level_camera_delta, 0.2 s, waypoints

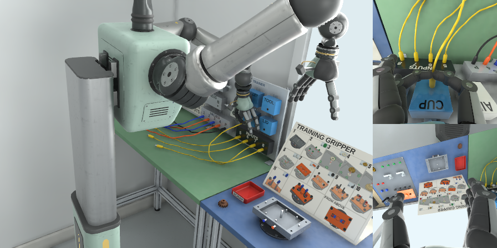R 407 370 975, 0 100 0, -49 0 87, 126, tips 0 -75 145, 23 74 147, 0 74 147, -23 74 147. L 304 681 1498, 11 99 9, -59 -1 81, 0, tips 0 5 130, 23 -81 144, 0 -11 130, -23 -81 144. Base. Camera 1707, 3 42 91, 100 -6 0

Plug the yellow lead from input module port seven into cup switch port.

R501501501t500500500i500500500m500500500 L500494499500500499516t500515499i500479487m500493500r500480487 B500500500
